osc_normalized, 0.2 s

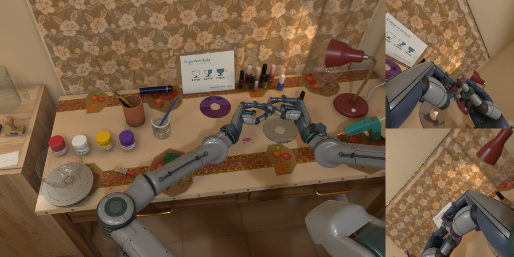R 618 -33 939, 42 91 -2, 90 -42 14, 7, tips 16 33 123, 23 55 121, 7 56 122, -8 29 63, -18 31 56. L 619 -23 904, 12 -99 -2, -99 -12 -11, 10, tips 17 -34 122, 27 -58 122, 5 -59 122, -8 -29 63, -17 -31 56. Camera -84 227 1654, 65 -1 -76, -4 -100 -2

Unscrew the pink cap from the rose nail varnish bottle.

[0.000, 0.000, 0.000, 0.001, -0.001, 0.024, 1.00, -0.001, 0.007, -0.013, 0.000, -0.006, -0.006, 0.001, -0.007, -0.006, 0.000, 0.000, 0.000, 0.000, 0.000, 0.000, 0.000, 0.000, 0.000, 0.000, 0.000, 0.000, 1.00, 0.000, 0.000, 0.000, -0.006, 0.004, -0.012, 0.004, -0.009, 0.009, 0.000, 0.000, 0.000, 0.000, 0.000, 0.000]
